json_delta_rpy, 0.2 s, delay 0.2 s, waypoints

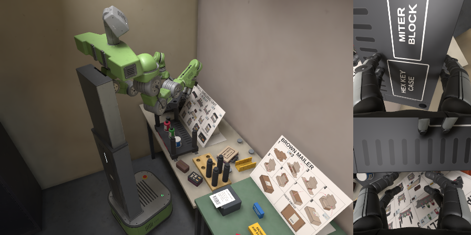R 546 10 1012, -15 21 -97, 85 52 -2, 55, tips 18 -36 146, 18 35 147, -18 35 146, -18 -35 146. L 488 174 1022, 10 -17 -98, -53 82 -19, 126, tips 19 72 147, 18 -72 147, -18 -72 147, -18 72 147. Base. Camera -503 -1140 2022, 50 61 -62, 76 -65 -3

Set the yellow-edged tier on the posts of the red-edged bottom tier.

{"right": {"position": {"x": -4.9, "y": 8.7, "z": 0.5}, "rotation": {"roll": 1.3, "pitch": 0.1, "yaw": 0.8}, "grip": 0.45, "thumb": {"thumb_x": 1.0, "thumb_y": 0.3, "thumb_z": 0.0}, "index": {"index_x": 0.0, "index_y": 2.0, "index_z": 0.8}, "middle": {"middle_x": 0.0, "middle_y": 0.3, "middle_z": 0.0}, "ring": {"ring_x": 0.0, "ring_y": -0.6, "ring_z": 0.0}}, "left": {"position": {"x": 2.9, "y": -8.9, "z": 2.9}, "rotation": {"roll": -1.3, "pitch": -0.4, "yaw": -0.1}, "grip": 0.90, "thumb": {"thumb_x": 0.6, "thumb_y": -24.8, "thumb_z": 4.4}, "index": {"index_x": 0.0, "index_y": -0.2, "index_z": -0.5}, "middle": {"middle_x": 0.0, "middle_y": -0.2, "middle_z": -0.5}, "ring": {"ring_x": 0.0, "ring_y": -21.8, "ring_z": 5.6}}, "base": {"forward": -10.2, "left": -14.8, "turn_left": 0.3}}
